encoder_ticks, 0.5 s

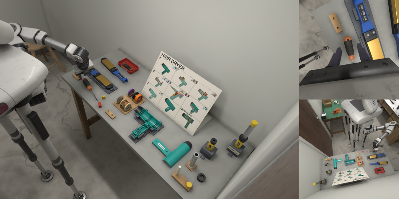R joints -61 111 80 141 84 91 -143, 574 -16 80, 21 24 -95, 88 -47 8, 48. Torso joints 508. Base. Camera -140 -793 1021, 60 27 -75, 48 -87 7
1350,3312,2959,3653,2998,3087,420,48,508,0,0,2048

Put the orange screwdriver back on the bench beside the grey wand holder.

1381,3283,3068,3675,3094,3051,368,48,508,0,0,2048
